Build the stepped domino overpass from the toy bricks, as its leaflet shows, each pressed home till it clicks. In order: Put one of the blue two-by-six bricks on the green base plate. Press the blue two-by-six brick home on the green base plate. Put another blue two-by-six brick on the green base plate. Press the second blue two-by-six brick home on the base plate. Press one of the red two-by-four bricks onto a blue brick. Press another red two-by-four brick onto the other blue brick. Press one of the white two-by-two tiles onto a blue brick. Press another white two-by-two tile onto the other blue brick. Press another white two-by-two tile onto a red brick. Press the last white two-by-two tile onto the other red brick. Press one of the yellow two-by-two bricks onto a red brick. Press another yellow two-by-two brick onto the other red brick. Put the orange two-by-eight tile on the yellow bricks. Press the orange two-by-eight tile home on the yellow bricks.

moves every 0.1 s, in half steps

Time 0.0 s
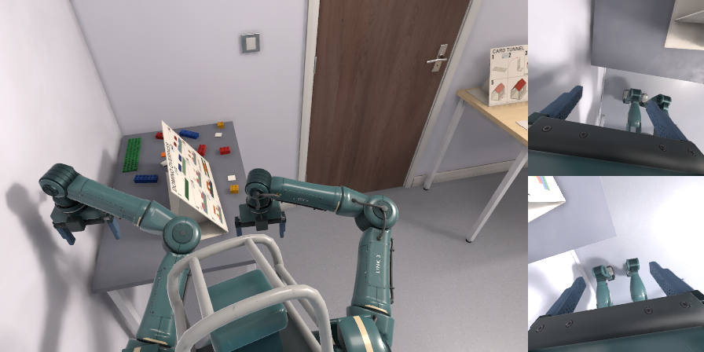C543 R491693397500600499599500515110e563652384 L378674383500600500599500516110e444653369

hold
E492501
E472505
E443511
E411518
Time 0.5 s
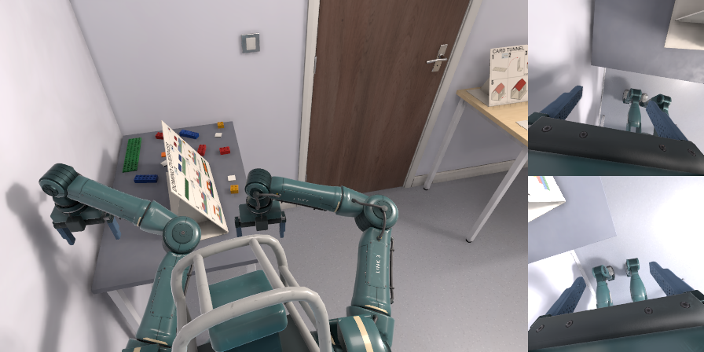C543 R491693397500600499599500515110e563652384 L378674383500600500599500516110e444653369

E383523
E361527
E347530
E343530
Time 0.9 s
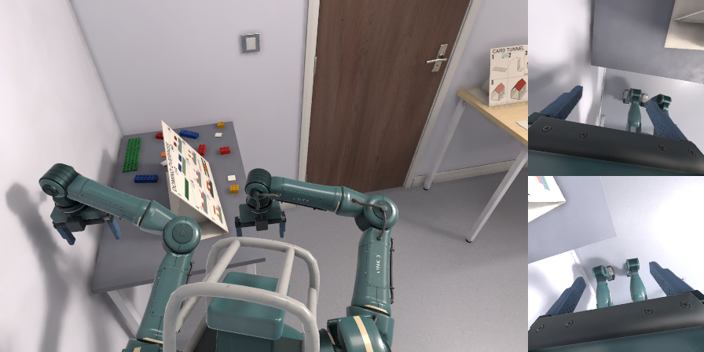C543 R491693397500600499599500515110e563652384 L378674383500600500599500516110e444653369

E349529
E364526
E386522
E417516
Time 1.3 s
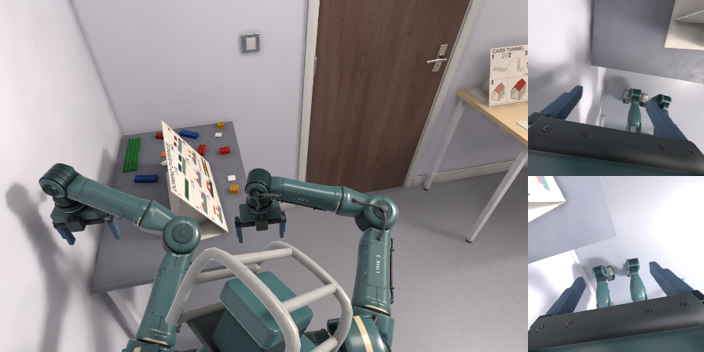C543 R491693397500600499599500515110e563652384 L378674383500600500599500516110e444653369

E451510
hold
hold
hold
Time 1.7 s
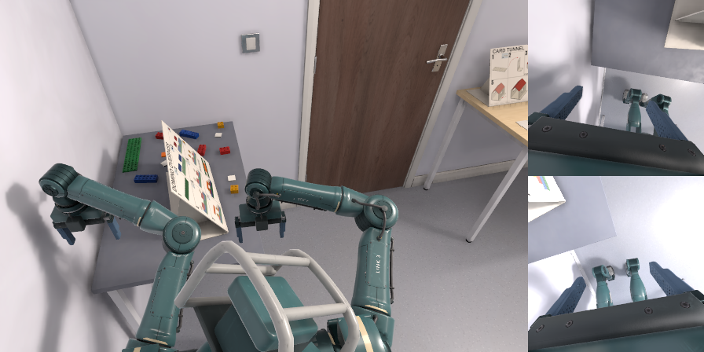C543 R491693397500600499599500515110e563652384 L378674383500600500599500516110e444653369

hold
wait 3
R500492500e500492500 L500492500e500492500
R500480500e500480500 L500480500e500480500
R500464500e500466500 L500466500e500466500
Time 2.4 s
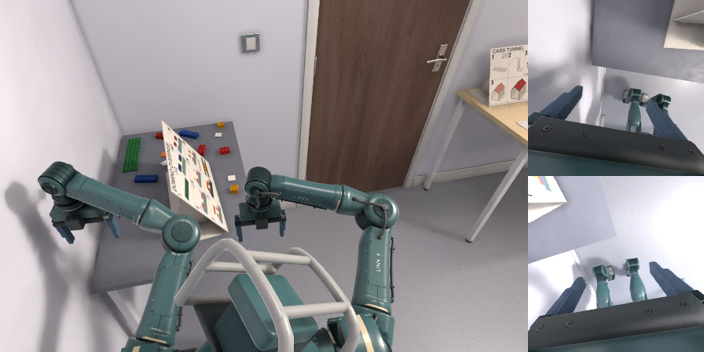C543 R491691397500600499599500515110e563650384 L378672383500600500599500516110e444651369

R500454500e498456499 L500454500e498456499
R500448500e498454499 L500448500e497452498
R500454500e498456499 L500452500e498456499
R500460500e500460500 L500460500e500460500
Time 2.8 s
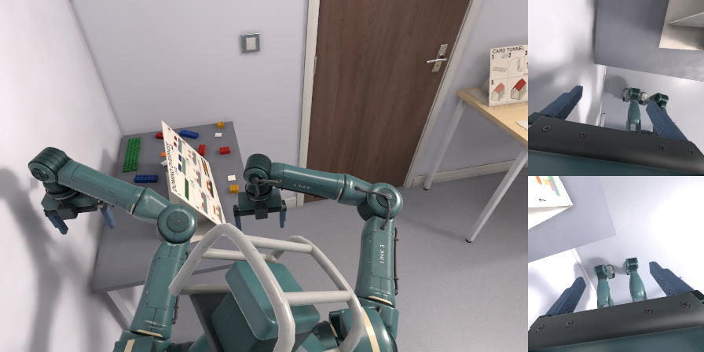C543 R491680397500600499599500515110e563640384 L378662383500600500599500516110e444641368

R500462500e500460500 L500462500e500460500
R500462500e500462500 L500462500e500462500
R500462500e500462500 L500460500e500462500
R500460500e500462500 L500460500e500460500
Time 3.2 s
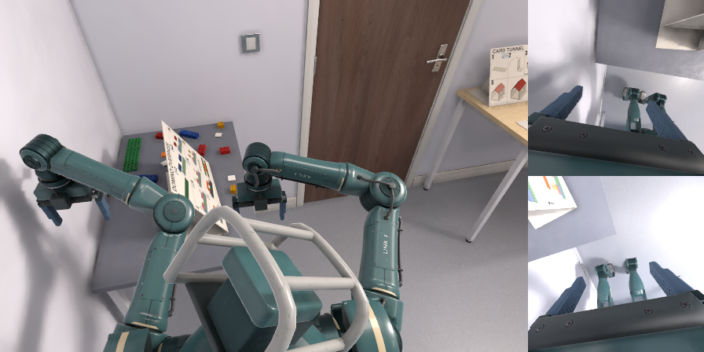C543 R491672397501600499599500515110e563632384 L378653383500600500599500516110e444633368

R500460500e500460500 L500462500e500460500
R500464500e500462500 L500464500e502462501
R500466500e502462501 L500464500e502462501
R500472500e502464501 L500472500e503466502
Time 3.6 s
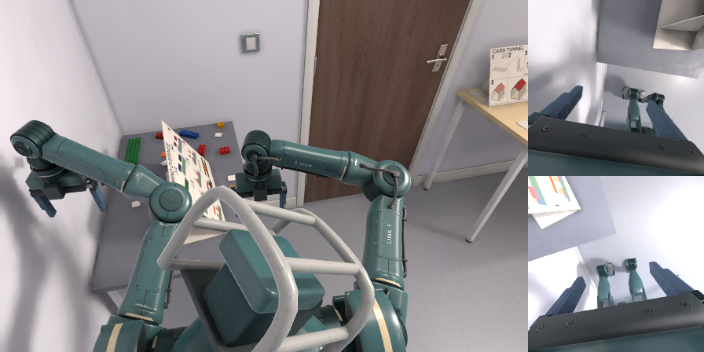C543 R491663397500600499599500515110e563623384 L378645383500600500599500516110e444624368

R500486500 L500486500e503482502
hold
hold
hold
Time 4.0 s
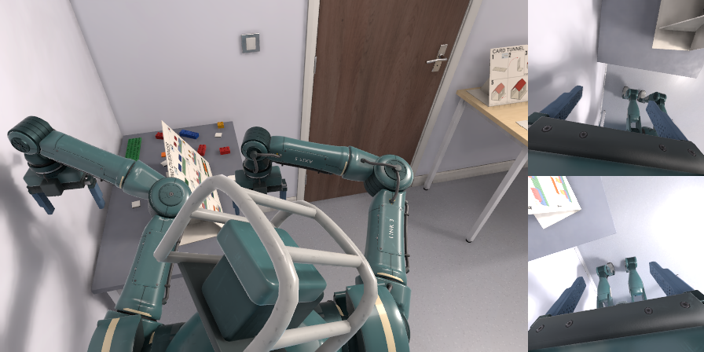C543 R491662397501600499599500515110e563621384 L378644383500600500599500516110e445622369

hold
R500498500
R500500500
R501504498496502502500
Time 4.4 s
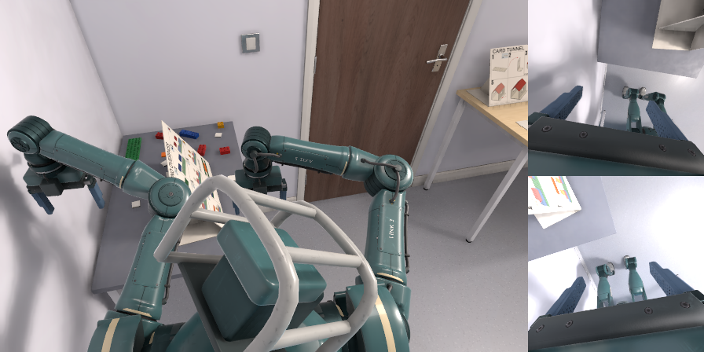C543 R491662397500600499599500515110e563621384 L378643383500600500599500516110e444622369

R504512493491504504500
R508520491485504505500
R508528486479506508500
R511534481475510511500
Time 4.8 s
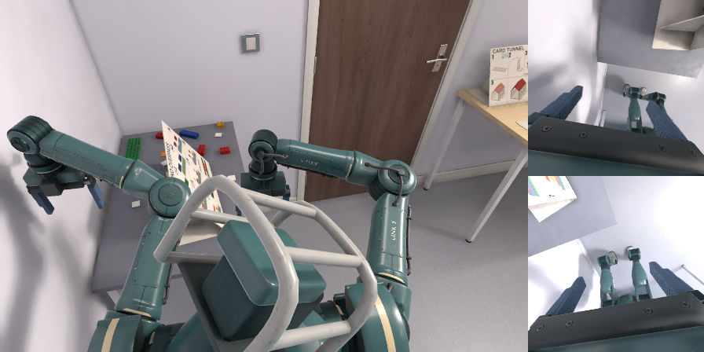C543 R492667395495599486599507510110e566625385 L378643383500600500599500516110e444622369

R514540476470512512500
R516542472464514514500
R518544469459518515500
R518544464455522518500e551554488
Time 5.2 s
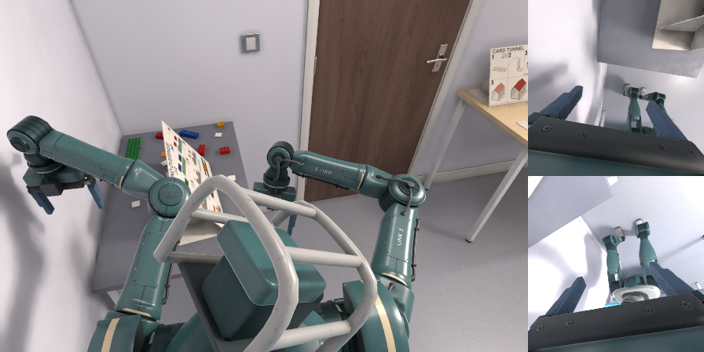C543 R496676388481590461598518494110e575636385 L378643383500600500599500516110e444622369

R519542460450526517500
R521540457446530517500
R522538458442534517500
R524532459440538516500
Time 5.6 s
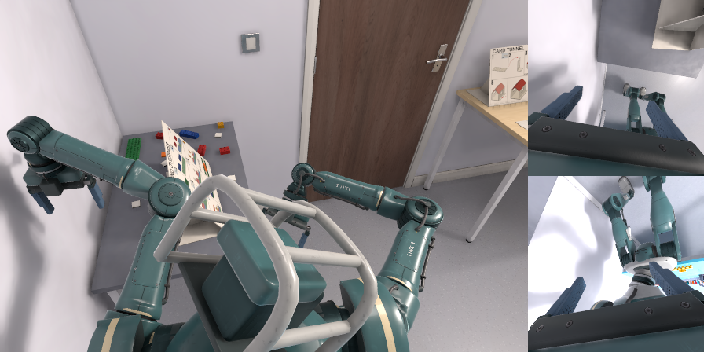C543 R501685379458564436590521462110e587650379 L378643383500600500599500516110e444622369

R525528461436542514500
R526524467433546512500
R530522473431550511500
R534522481429554507500
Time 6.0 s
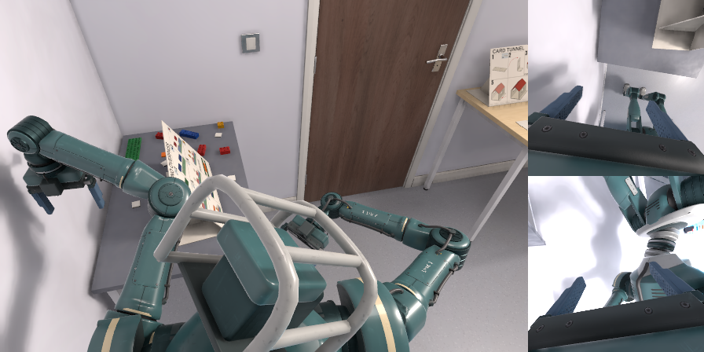C543 R507690372430526434568499427110e602661366 L378643383500600500599500516110e444622369

R540522491429556503500
R545528498428558497500
R552534502425560493500
R561542506426560492500
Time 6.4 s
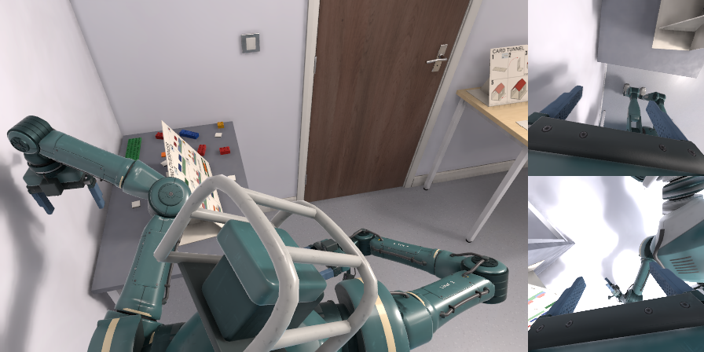C543 R517696372406500465531452418110e615663346 L378643383500600500599500516110e444622369

R569548508426562487500
R578556506425562482500
R586562499429560479500
R596568491429560475500e514428436 Le500500500
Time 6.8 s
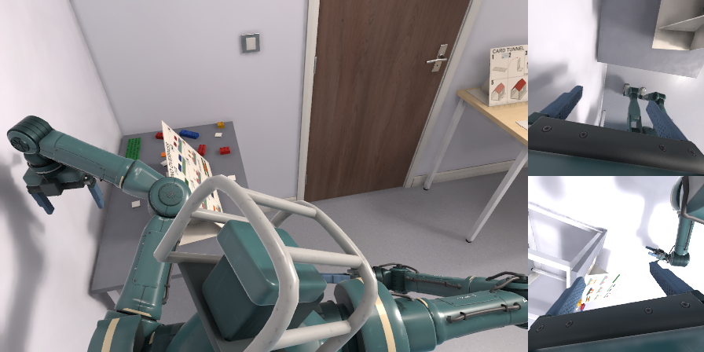C543 R535709372401507511488413451110e622652328 L378643383500600500599500516110e444622369

R603570482430558473500e505416452
R612572471428558469500e497404466
R616566459433556468500e489406475
R613558450439550466500e482410492
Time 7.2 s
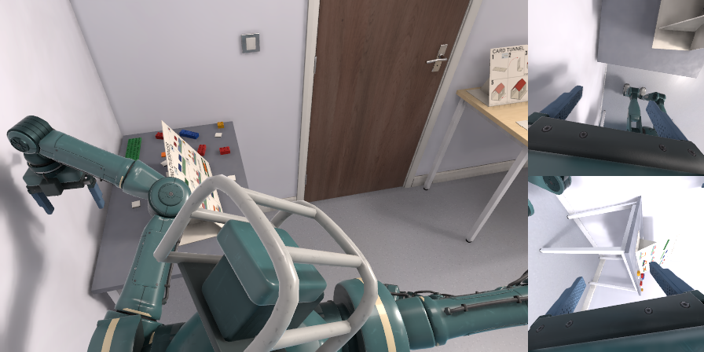C543 R559723365418542538458410510110e622633320 L378643383500600500599500516110e444622369

R613548441441548466500e475412504
R613538434442546464500e469414514
R608526431447542464500e464422523
R601514430453538466500e461430531
